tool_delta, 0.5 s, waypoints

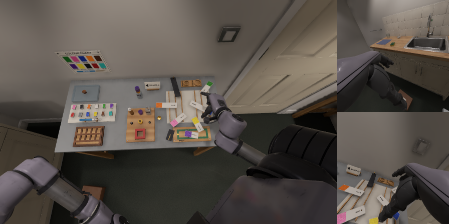R 174 675 302, -28 93 25, 10 -23 97, 72, tips 15 -12 123, 26 105 125, 5 44 75, -11 40 66, -27 38 60. L -525 552 -87, -38 91 19, 61 9 78, 96, tips 15 12 123, 26 -105 124, 5 -106 125, -16 -106 122, -40 -102 103. Base. Camera 887, 0 93 36, 100 0 0

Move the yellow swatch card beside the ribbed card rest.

R500500500500500500499t500500500i500499500m500500501r500500500l500500500 L500500500500500500500 B485484525
